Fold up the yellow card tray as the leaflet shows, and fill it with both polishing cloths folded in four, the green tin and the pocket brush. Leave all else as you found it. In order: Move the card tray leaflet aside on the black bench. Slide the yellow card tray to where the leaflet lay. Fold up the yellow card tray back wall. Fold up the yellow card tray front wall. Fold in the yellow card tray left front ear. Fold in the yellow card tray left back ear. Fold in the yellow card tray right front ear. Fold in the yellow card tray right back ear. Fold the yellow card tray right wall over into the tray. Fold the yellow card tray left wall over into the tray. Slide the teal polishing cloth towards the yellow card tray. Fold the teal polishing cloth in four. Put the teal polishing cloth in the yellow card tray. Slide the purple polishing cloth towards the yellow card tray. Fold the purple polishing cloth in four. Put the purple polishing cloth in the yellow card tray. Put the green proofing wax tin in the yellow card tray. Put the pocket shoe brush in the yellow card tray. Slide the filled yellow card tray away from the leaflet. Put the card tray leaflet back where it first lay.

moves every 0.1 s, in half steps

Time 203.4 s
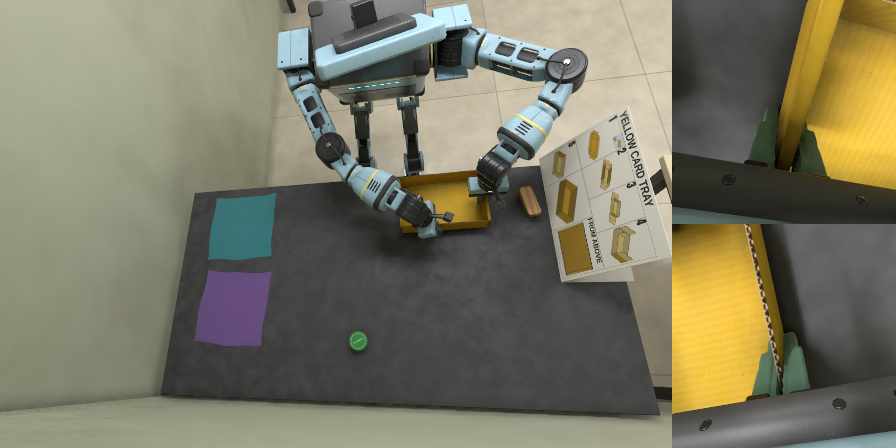C565 R523803362539592500496501400002e447748416 L561804385500600500400500504016e613726436

L498498500
L498494498
L499484496
L500476498
L500464498
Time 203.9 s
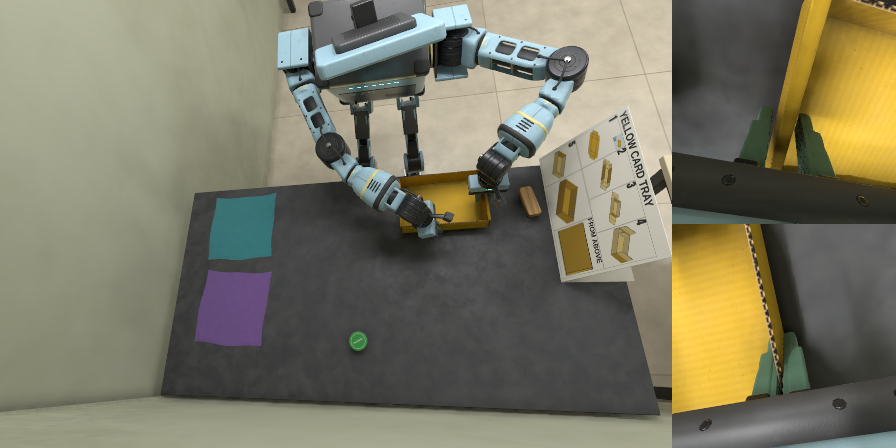C565 R523803362539592500496501400002e447748416 L560799385500600500400500504024e613725437

L500454498
L501448496
L500448498e499476506
L500458498
L500472498502500500476
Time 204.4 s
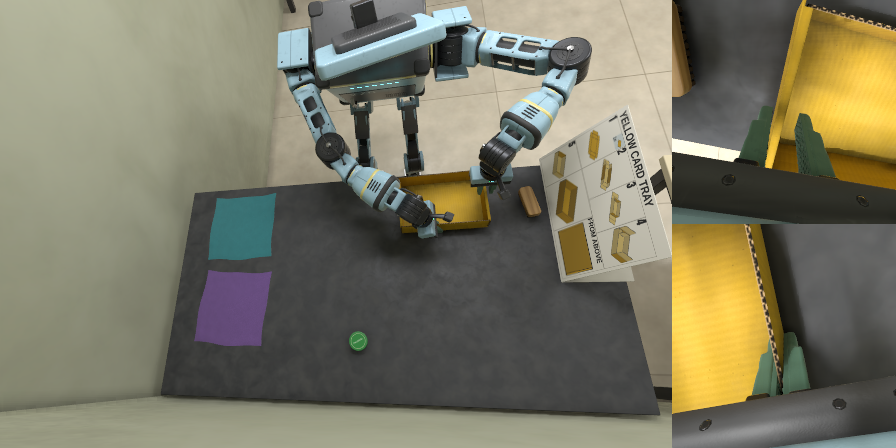C565 R523803362539592500496501400002e447748416 L560786385500600500400500504024e614720439

L496486497
L493496497
L493506497
L494512497
L498516498
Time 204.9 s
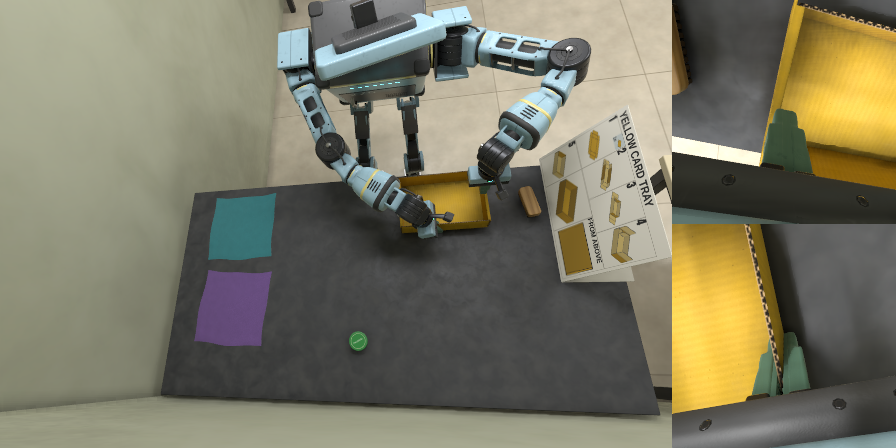C565 R523803362539592500496501400002e447748416 L559786385500600500400500504000e613719438

L498518498
L500518498
L500518498
L501520496
L501522494
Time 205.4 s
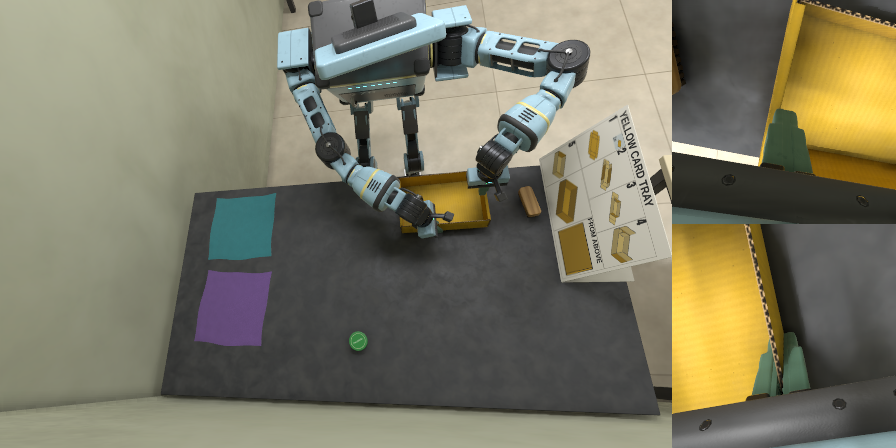C565 R523803362539592499496501400002e447748416 L558789385500600500400500504000e613721437

hold
L503518494
hold
hold
R496520497 L505510495
R498514498 L505502495500500500514
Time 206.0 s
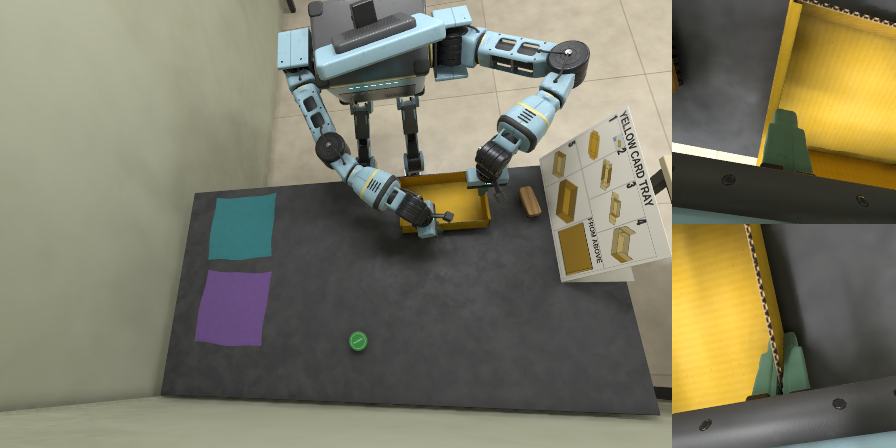C565 R523803362539592499496501400002e447748416 L558790385499600501400499504000e613721437

R498510500 L505492495500500500506
R498504502502500500524 L509482498500500498505
R494502501 L506466499498500500500
R496498501 L504458501497500504513
R494486501 L512458502494500509500
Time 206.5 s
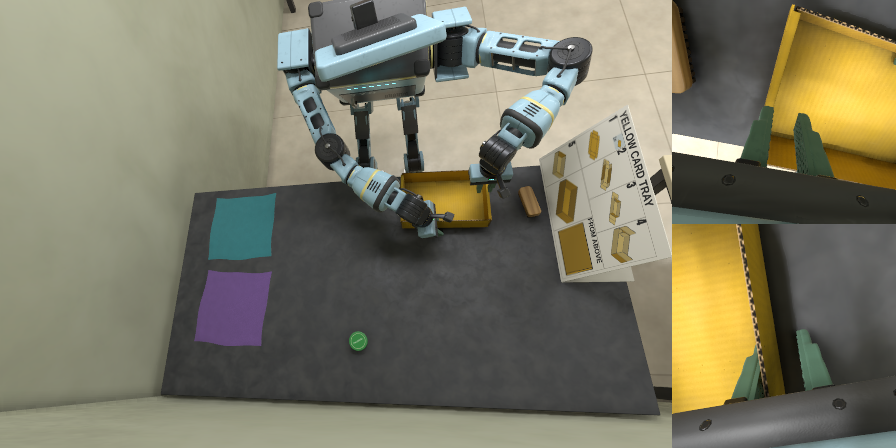C565 R523803362539592500496502400026e447748416 L559782385498600499400498505022e614719439

R494468501 L520462502489502514515e528498542
R492448500 L526468505486502518500
R485434501500500500507 L527474505486502522508
R477432504 L526480505488502518500
R470436508502500502512 L520486504491500513500
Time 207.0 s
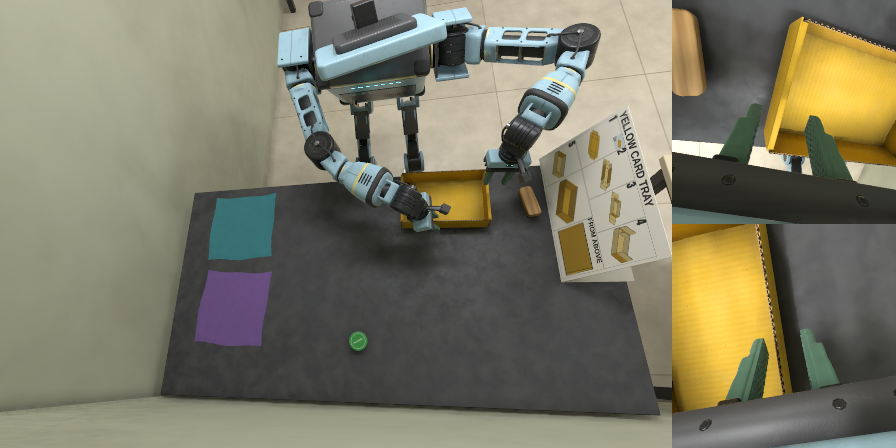C565 R519787362539592500496501400040e440741413 L566775386482598488402482507044e623722452

R455452514501500506500 L508492502495500507500
R439468521500500510511
R430480525500500512500
R432482524502500511505e433476497
R443488520502500509500
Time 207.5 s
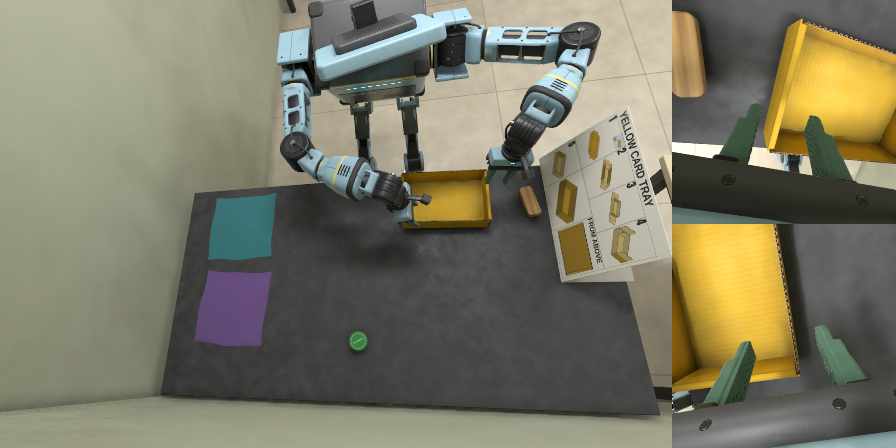C565 R503780368531595500495501400060e423734411 L566774386479597487402480508044e624724455

R460492515500500508500
R480496508
R493498503
hold
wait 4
L500500502
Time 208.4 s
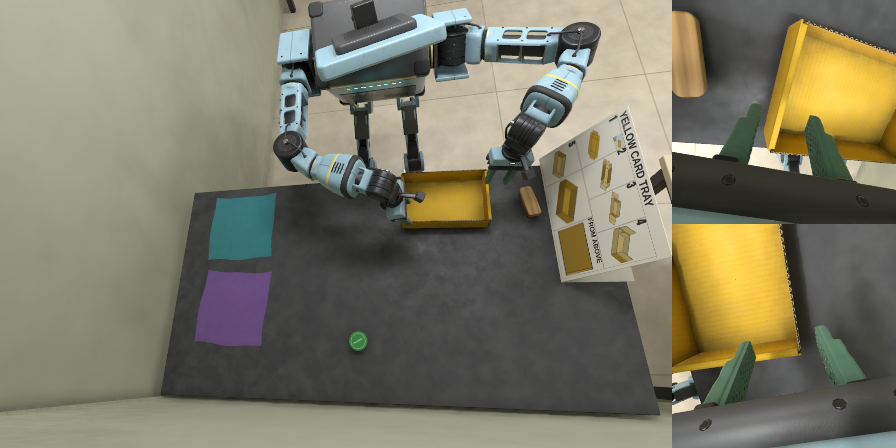C565 R499779369528596500495501400060e419732411 L566774386480597487402480508044e624724455

hold
hold
hold
B500498500
B501493500
B502486500
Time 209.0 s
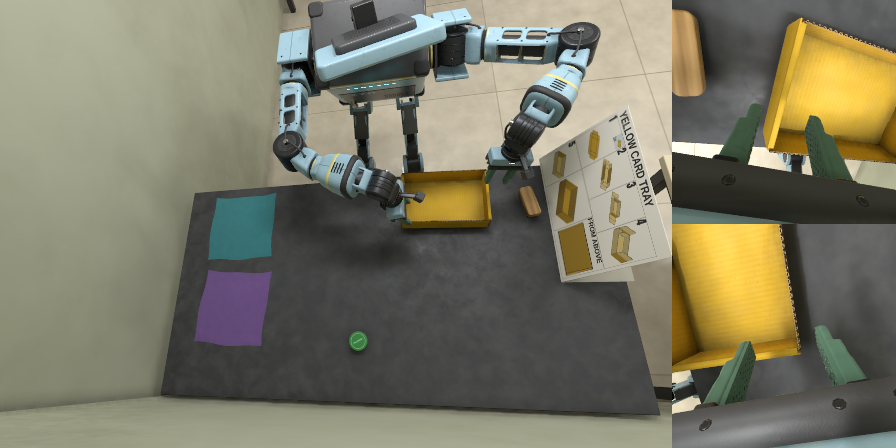C565 R498779369528596500495501400060e418732411 L566774386479597487402480508044e623724455

B503478499
B504472499
B504469499
B504468500
B504468500
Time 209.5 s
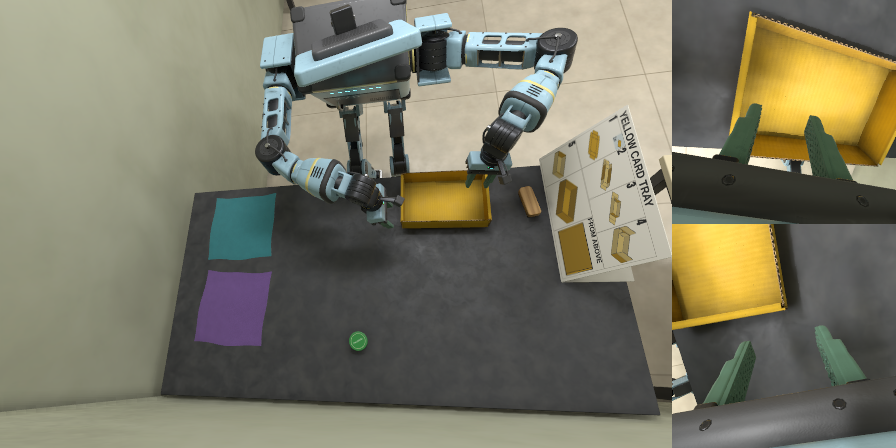C565 R483779368528596499495501400060e403732410 L550774385479597487402480508044e608724453

B504470500
B504474499
B503480499
B502488500
hold
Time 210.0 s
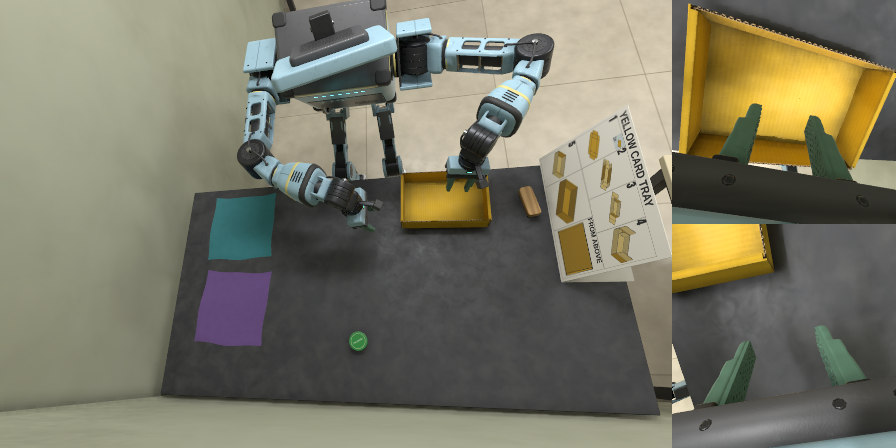C565 R470779367528596499494501400060e390732409 L537774384480597487402481508044e595724452

hold
hold
hold
hold
E498500
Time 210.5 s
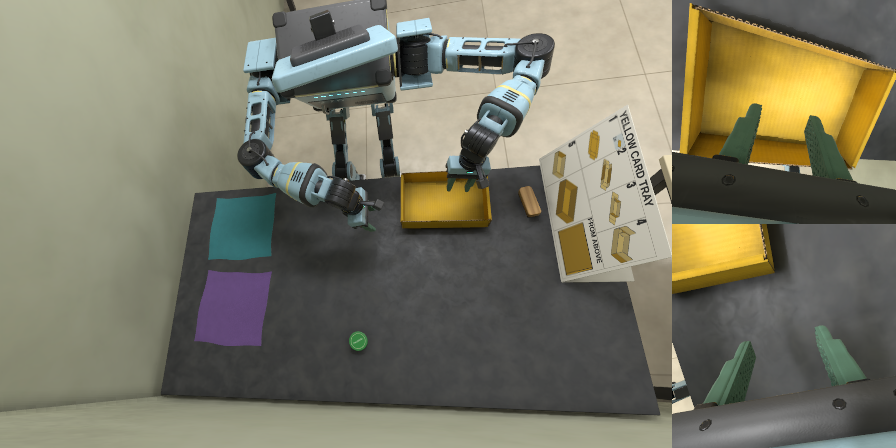C565 R470779367528596499495501400060e390732409 L538774384480597487402480508044e596724452

E482499
E456497
E433496
E428495
E446497
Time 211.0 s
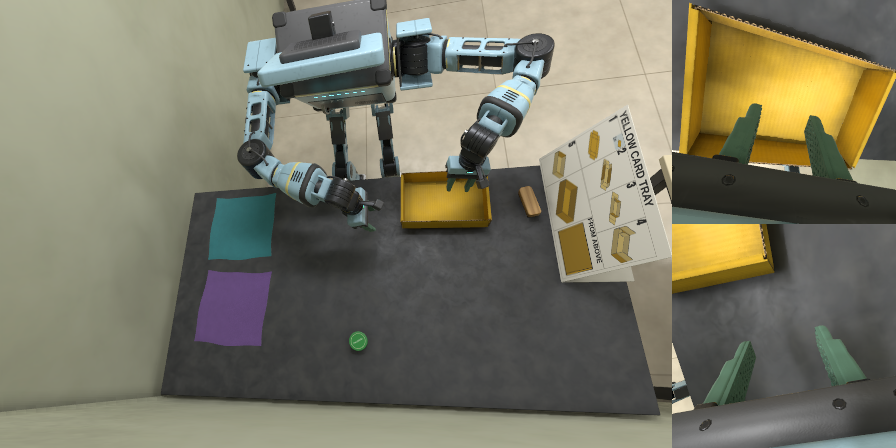C565 R470779367528596499495501400060e390732409 L538774384479597487402480508044e596724452

hold
hold
hold
hold
hold
hold
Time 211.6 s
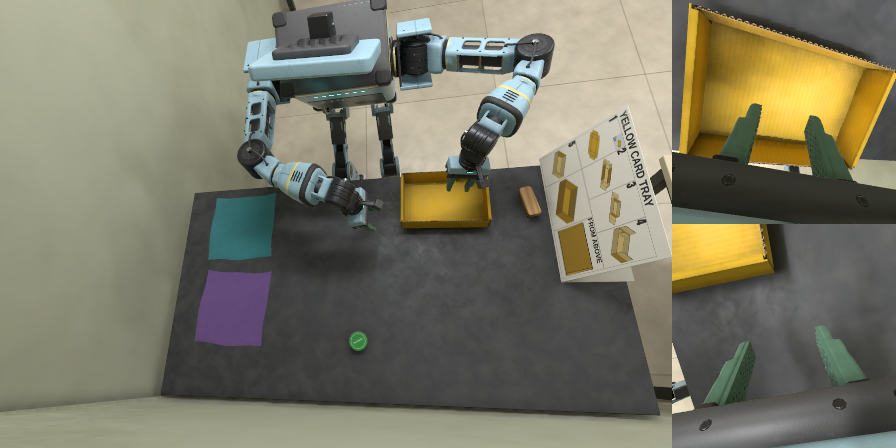C565 R470779367528596499495501400060e390732409 L538774384479597487402480508044e596724452

R482502505500500502503
R461504510501500504508
R435506513501500506500
R419506516499500506505
R412508519499500508500
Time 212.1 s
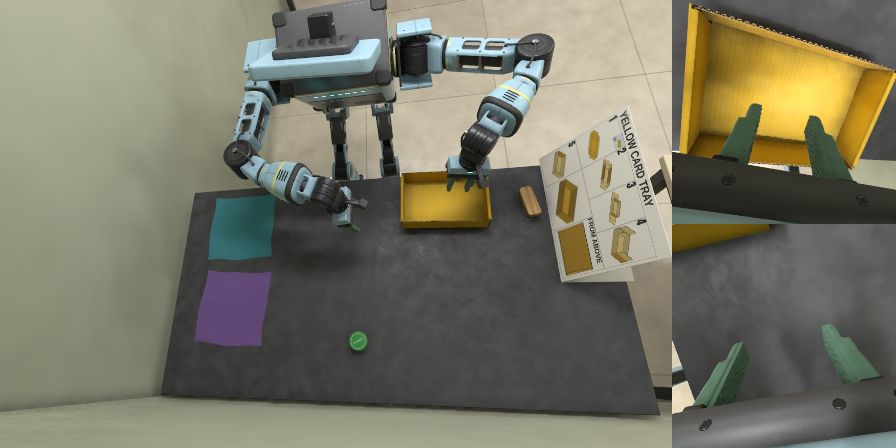C565 R455780370524597499494500400073e378732411 L538774384479597487402480508044e596724452

R412508519501500508505
R412508519501500510500
R412508519501500510506
R412508521501500508500
R412508519501500508505
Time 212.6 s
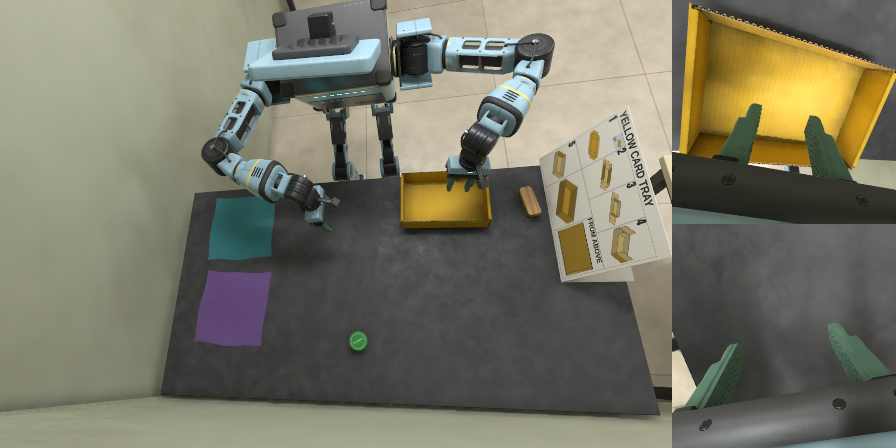C565 R434782375517599499494500400084e359732417 L538774384479597487402480508044e596724452

R412508519501500508500e438490533
R412508519501500510505e442492535
R412508519501500510500e441498539
R412508519501500510505
R412508519499500508500
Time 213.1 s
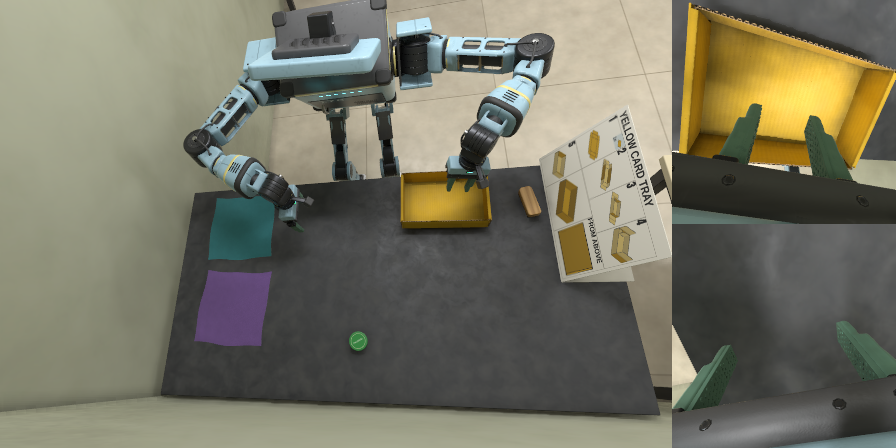C565 R408784380508600500494500400099e343731427 L538774384479597487402480508044e596724452

R412506519499500508506
R412508519501500508500
R413512516501500508503
R415522516501500508500
R421534513501500506500e465508541
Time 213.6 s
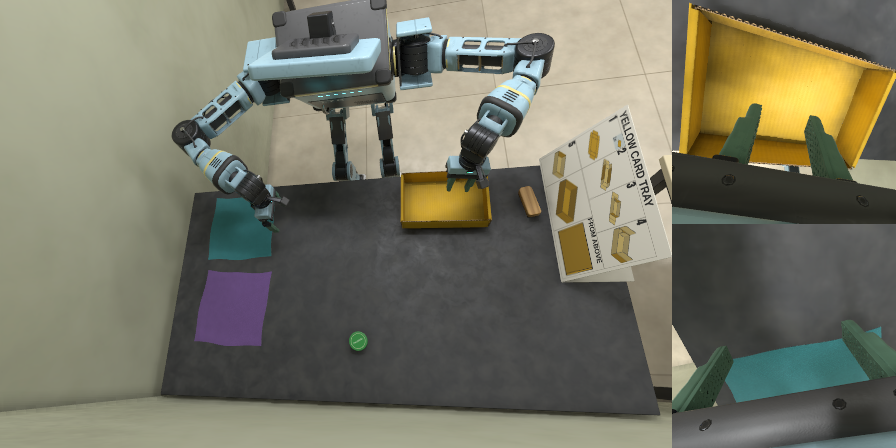C565 R384788385502600500494500400108e330733439 L538774384479597487402480508044e596724452

R431550510501500504500e469512539
R440558506
R456554502
R470538500
R484522500
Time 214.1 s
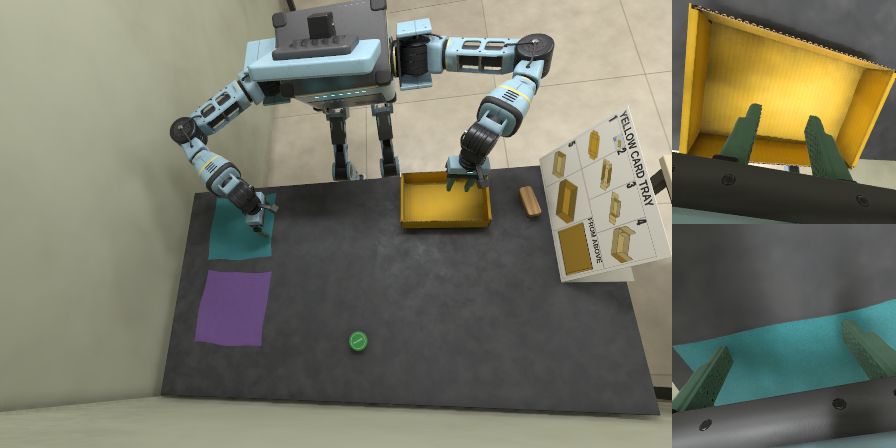C565 R372801386501600500494500400108e324737447 L538774384479597487402480508044e596724452

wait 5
R502500500
hold
hold
hold
R498508498
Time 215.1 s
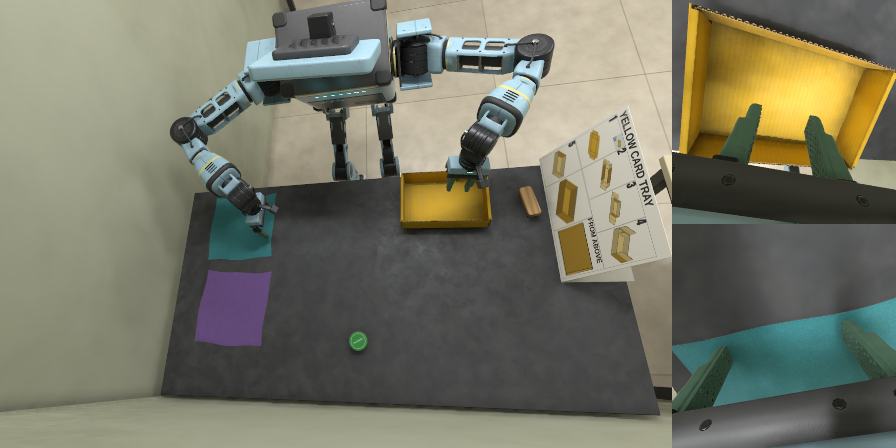C565 R372801386500600500494500400108e324738447 L538774384479597487402480508044e596724452

R497514496
R497516496
R498514498
R500512500
R500510500
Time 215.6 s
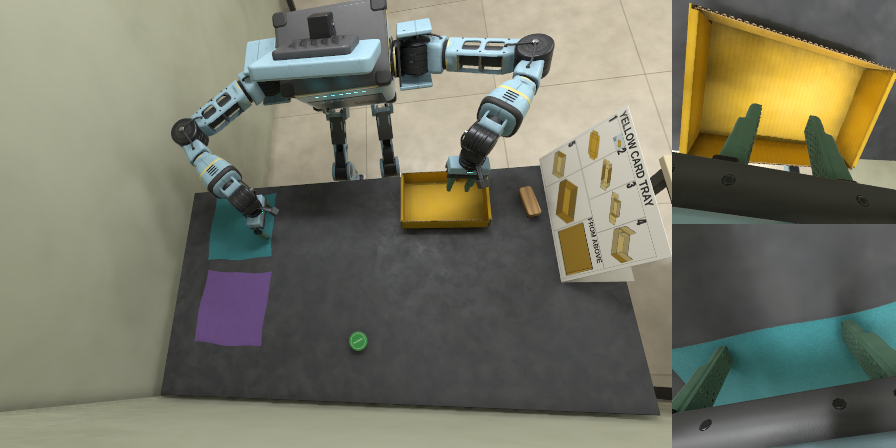C565 R371804386500600500494500400108e324739447 L538774384479597487402480508044e596724452

R500510500
hold
hold
R510510499
R522510499
R536510497
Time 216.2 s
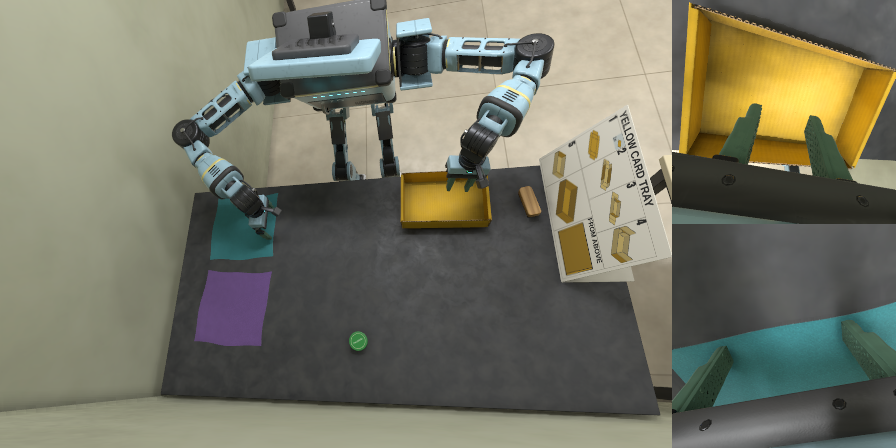C565 R374804385500600500494500400108e325739445 L538774384480597487402480508044e596724452

R544510496
R548510497
R550510497
R550510497e522496473
R548510497e524498472
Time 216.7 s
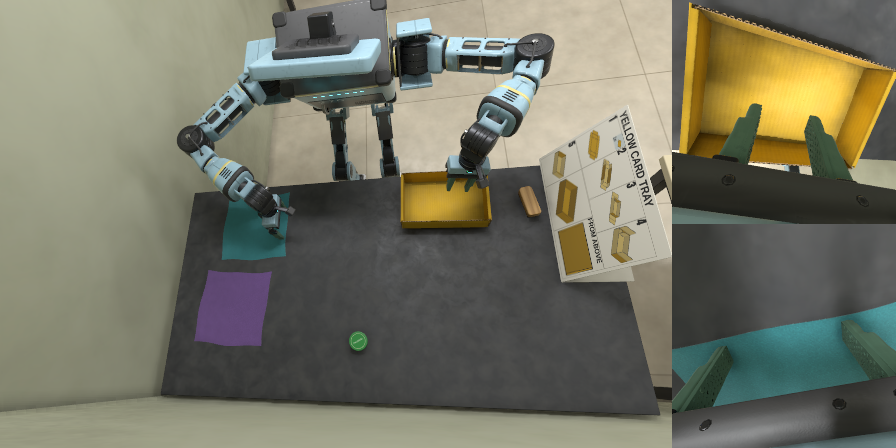C565 R385804384500600500494500400108e331739438 L538774384480597487402480508044e596724452

R550510495
R548510495
R540510496
R528510498
R516510500
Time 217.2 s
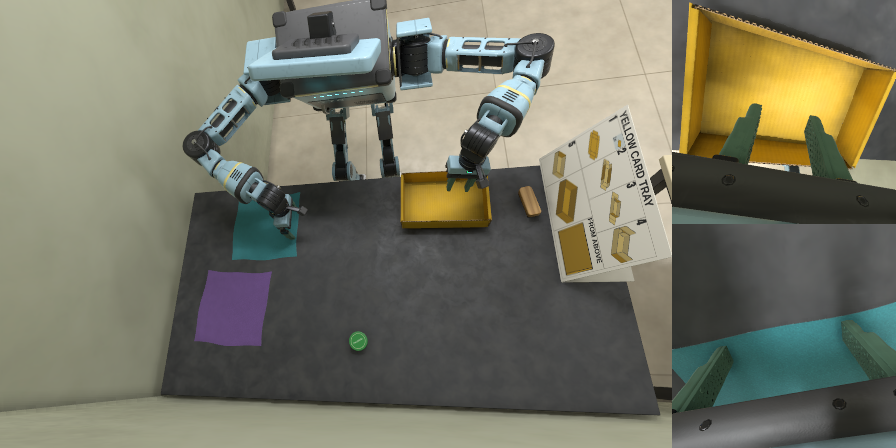C565 R395804383500600500494500400108e336740432 L538774384480597487402480508044e596724452

hold
R504510501
hold
R504510501
R516510500
R534510497
R554510494
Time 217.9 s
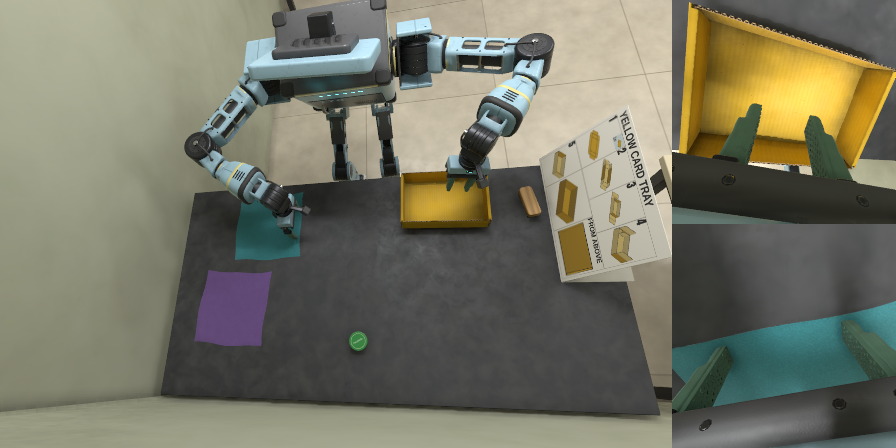C565 R399804383500600500494500400108e339740430 L538774384480597487402480508044e596724452

R570510492
R576510493
R578508493
R578508493e557502464
R577508491e562502465
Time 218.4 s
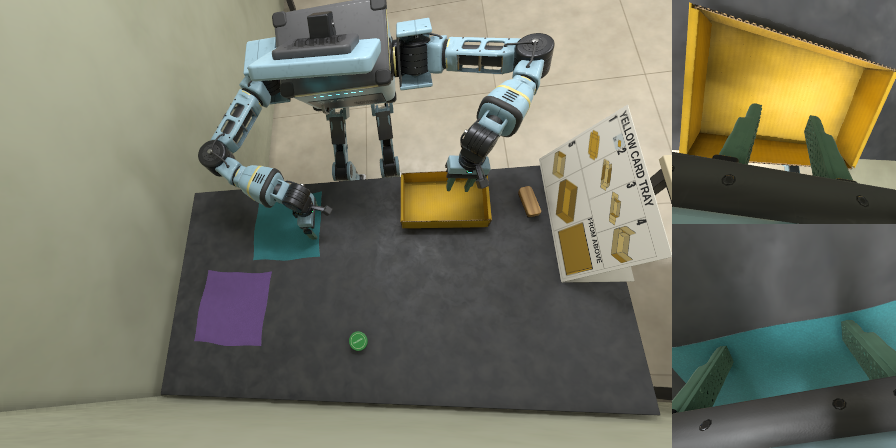C565 R418804381500600500494500400108e352741421 L538774384480597487402481508044e596724452

R577508491e562504469
R576508491
R578508493
R578508493
R577508491
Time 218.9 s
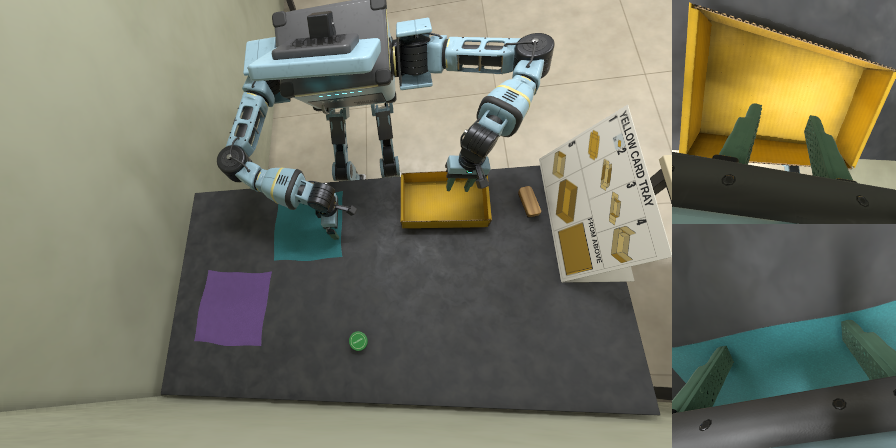C565 R438804378500600500494500400108e369741413 L538774384480597487402480508044e596724452

R577508491
R577508491
R578508493
R578508493
R574508492
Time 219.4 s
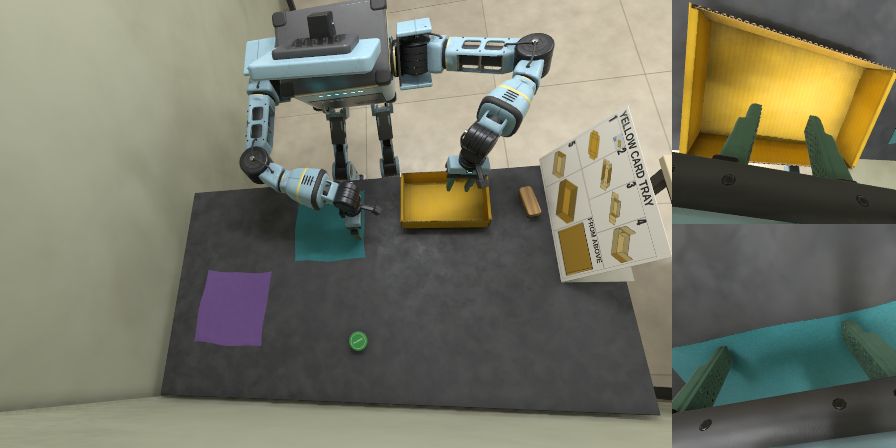C565 R458804376500600500494500400108e388742410 L538774384480597487402481508044e596724452

R560508494
R544508496
R526508498
hold
hold
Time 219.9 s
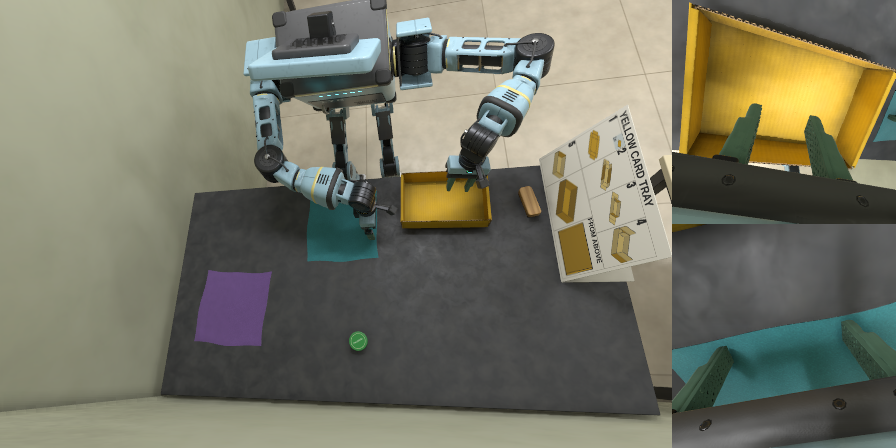C565 R467804375500600500494500400108e398743410 L538774384480597487402480508044e596724452

hold
R502492500500500500497
R498476498500502500490 L498502498
R483462492500510500500 L485502494500504498500
R464458485500520500491 L468504486501510496503
R448470477500528500500 L446506477501518494500
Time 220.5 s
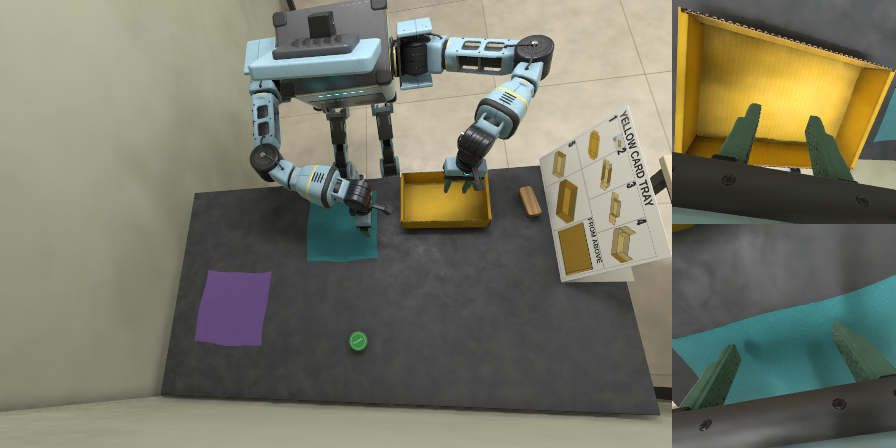C565 R464797373500600500487500401089e395739409 L534774382480597488402482511047e594722449

R442488474502532500490 L433510469501522492494
R440494474502532500500 L426510466503524492500
R440494474500532500491 L424508466503524492500
R440494474500532500500 L425510468501524492500e438476434
R440494474500534500491e464490503 L427510468501524492500
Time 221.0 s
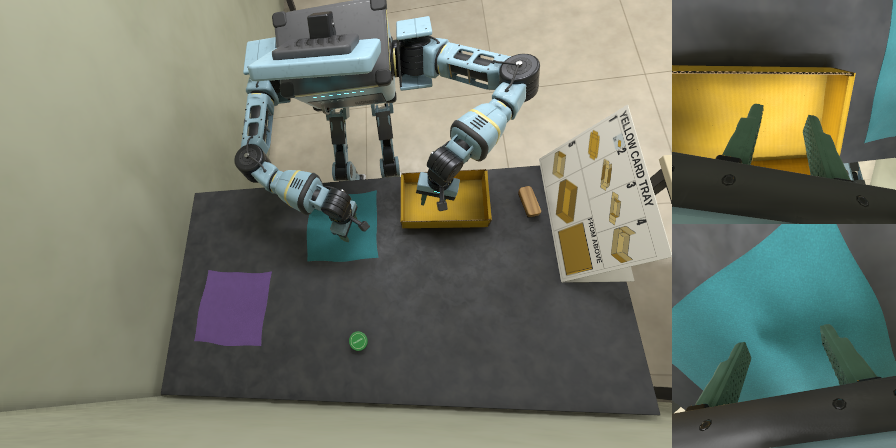C565 R448795366500600500458500409070e383738410 L515777374486599494406489532041e579717430

R442494474500534500500 L429510468501522492500
R442494474500532500491 L427510468501522492497
R440496474500532500500 L427510468501524492500
R440494474500532500491 L427510468501524492500
R438496475500532500500 L429510468501524492506
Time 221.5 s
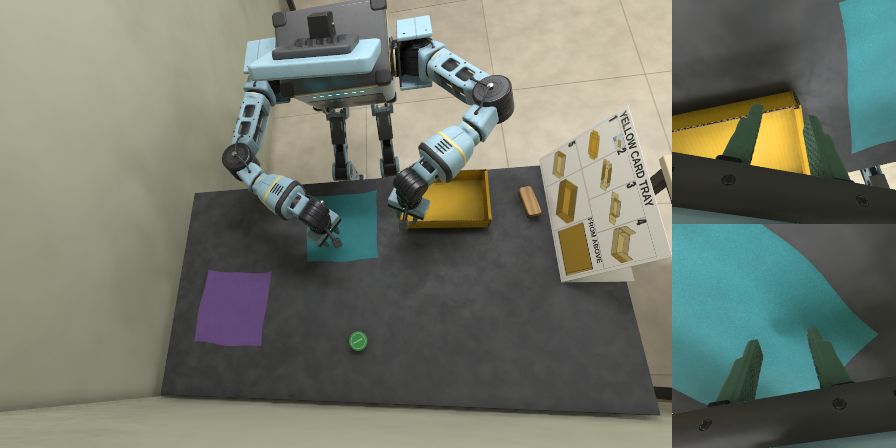C565 R432793359500600500432500427043e374736412 L496780365493600497415495552041e559715415

R437500473500530500495 L429510468501524492500
R437510469500524500500 L429512468501522492500
R441520468500516500500 L429520468501520494500
R452524475 L435530467501516496500
R467520482 L441542466499510496500
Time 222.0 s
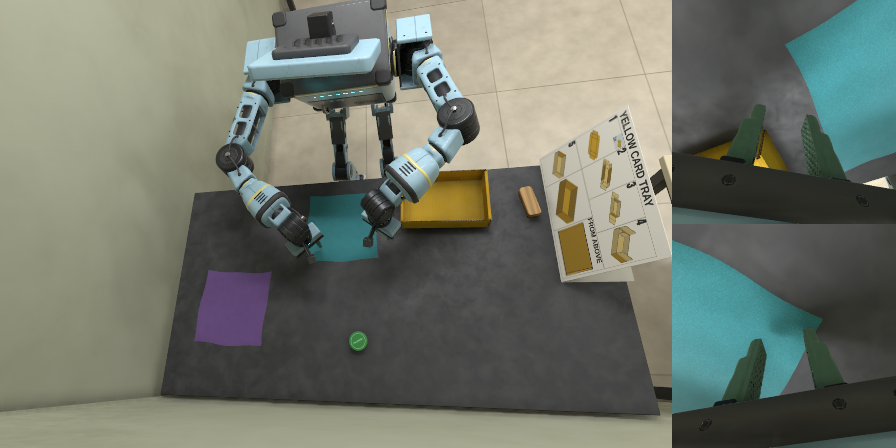C565 R416796352501600500420501441038e368738413 L477785356499600500426499567037e536719405

R485512492 L449552467
R495504497500500502503 L455556470
L466548475
R502500500500500500495 L475534481
L486518490
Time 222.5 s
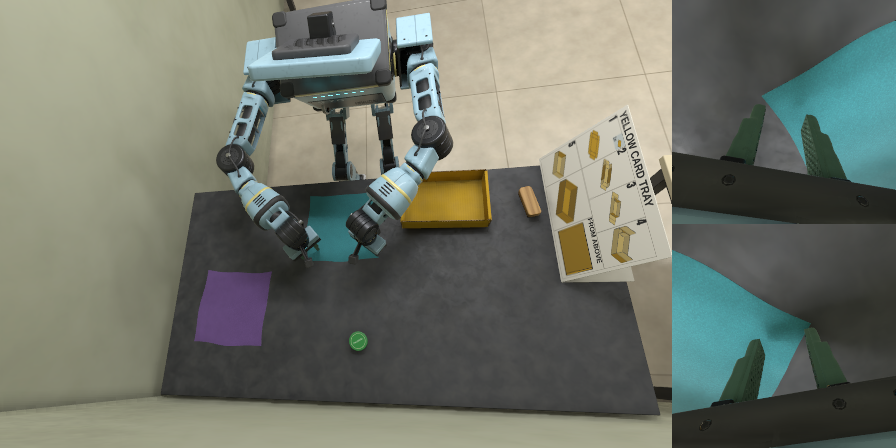C565 R414798351500600500420500440037e368739413 L466797349500600500427500569037e520729402

hold
hold
hold
hold
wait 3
L502498500
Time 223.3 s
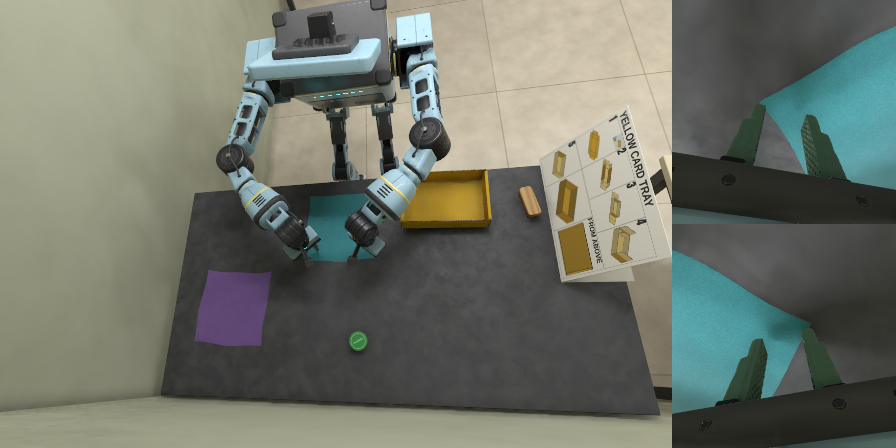C565 R414798351500600500420500441036e368739413 L465798349500600500427500569037e520729402

hold
hold
hold
R500510502 L501512504
R502522502 L499524506
R502528502 L501528504
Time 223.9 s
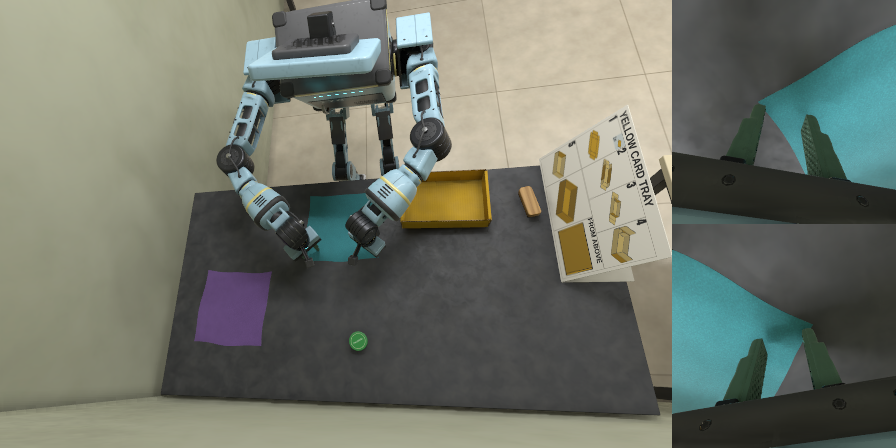C565 R414800351500600500420500441036e368740413 L465800349500600500427500569037e520730402

R500524500 L500524502
R500518498 L500518502
R500514500 L500514500
R500510500 L500510498
R500508500 L500506500
